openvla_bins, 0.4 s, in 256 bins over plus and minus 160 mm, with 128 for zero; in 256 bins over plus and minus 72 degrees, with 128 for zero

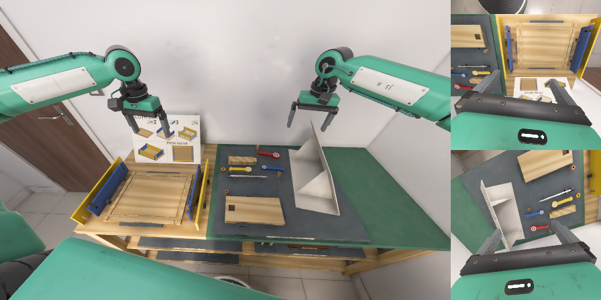R 301 -91 560, 0 73 68, -98 -15 16, 110. L -254 -64 516, 0 73 68, -98 -15 16, 110. Base. Camera 720, 0 -73 -69

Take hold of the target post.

125 127 128 128 128 128 255 125 128 128 128 128 128 255 116 207 141
